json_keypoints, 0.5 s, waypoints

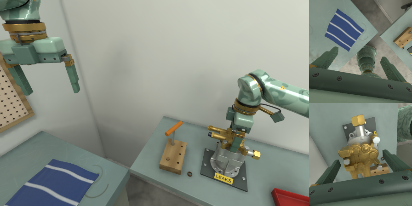R 497 -339 1021, 0 0 -100, -86 50 0, 110. L 516 221 1239, 0 0 -100, 0 -100 0, 110. Base. Camera 149 -10 1411, 84 -9 -54, -11 -99 0
{"right": {"points": [497.3, -339.2, 1140.5, 553.1, -371.4, 1020.4, 441.2, -306.2, 1020.7]}, "left": {"points": [516.8, 220.9, 1359.1, 516.4, 155.9, 1239.1, 516.3, 285.9, 1239.1]}, "base": [0.0, 0.0, 0.000]}

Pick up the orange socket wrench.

{"right": {"points": [518.3, -301.6, 1175.7, 574.1, -334.8, 1055.8, 462.0, -269.8, 1055.6]}, "left": {"points": [516.2, 220.8, 1359.4, 516.1, 155.8, 1239.4, 516.0, 285.8, 1239.4]}, "base": [0.3, 0.2, 0.001]}
